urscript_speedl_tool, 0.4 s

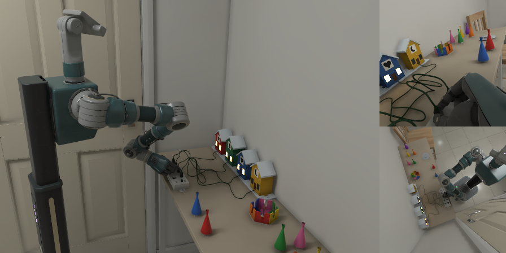R -40 777 1435, 73 59 35, 51 -13 -85, 0, tips 16 37 124, 17 58 126, 6 45 63, -10 43 56, -22 42 51. Base. Camera 829, 1 37 93, 100 -3 0

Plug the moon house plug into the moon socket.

speedl(in_tool([-0.012, -0.004, 0.007, 0.00, 0.00, 0.00]), a=5)
rq_move(255)
set_thumb([-0.005, -0.010, 0.010])
set_index([-0.001, 0.007, 0.005])
set_middle([0.000, 0.000, 0.000])
set_ring([0.000, 0.000, 0.000])
set_little([0.000, 0.000, 0.000])
set_base([0.000, 0.000, 0.000])
